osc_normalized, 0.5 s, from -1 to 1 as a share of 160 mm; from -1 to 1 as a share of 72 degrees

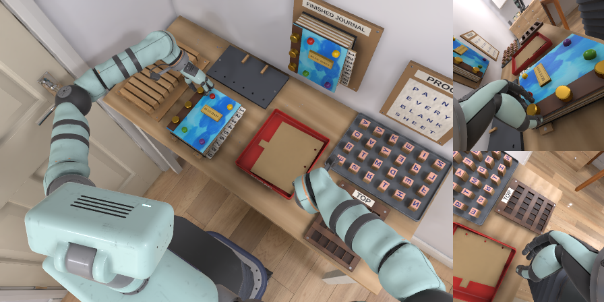R 393 -159 163, 29 64 -71, -28 -65 -71, 20, tips 13 23 104, 20 56 105, 5 56 105. L 549 276 60, -1 1 -100, -19 98 1, 26, tips 16 -20 104, 20 -59 105, 1 -57 105. Base. Camera 163 -223 1029, 24 29 -92, 54 -83 -12

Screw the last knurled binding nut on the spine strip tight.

[0.005, -0.004, -0.003, 0.000, 0.000, 0.000, 0.50, 0.000, 0.000, 0.000, 0.000, 0.000, 0.000, 0.000, 0.000, 0.000, 0.000, -0.004, 0.003, -0.001, -0.004, 0.023, 0.55, -0.010, -0.020, -0.003, 0.000, 0.037, 0.000, 0.017, 0.027, 0.002, 0.000, 0.000, 0.000]
